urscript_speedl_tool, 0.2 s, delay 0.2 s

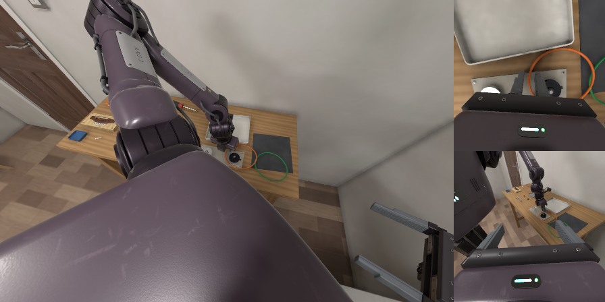R 277 327 26, -73 30 62, 66 4 75, 110. L 0 600 410, 11 96 25, 91 0 -41, 22. Camera 1427, 0 84 55, 100 0 0

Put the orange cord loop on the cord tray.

speedl(in_tool([0.000, 0.000, 0.000, 0.00, 0.00, 0.00]), a=5) # right
rq_move(0) # right
speedl(in_tool([0.000, 0.000, 0.000, 0.00, 0.00, 0.00]), a=5) # left
rq_move(205) # left
